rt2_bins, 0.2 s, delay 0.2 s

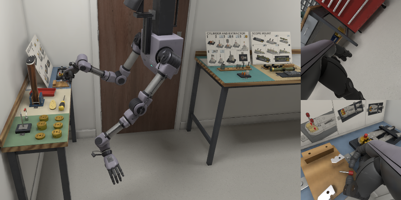R 582 -376 785, 34 25 -91, 38 -92 -10, 8, tips 16 30 108, 22 63 109, 5 43 74, -11 40 66, -27 38 59. L 449 371 451, -22 27 -94, -7 -96 -26, 96, tips 15 12 123, 26 -105 124, 5 -106 125, -16 -106 122, -40 -102 103. Base. Camera 801 1539 1655, -39 -79 -47, -91 41 6

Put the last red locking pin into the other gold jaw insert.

0 128 128 128 128 128 128 252 127 129 128 127 126 128 128 128 128 128 128 128 128 128 128 128 128 128 128 128 128 0 128 128 128 128 128 128 128 128 128 128 128 128 128 128 128 128 128 128
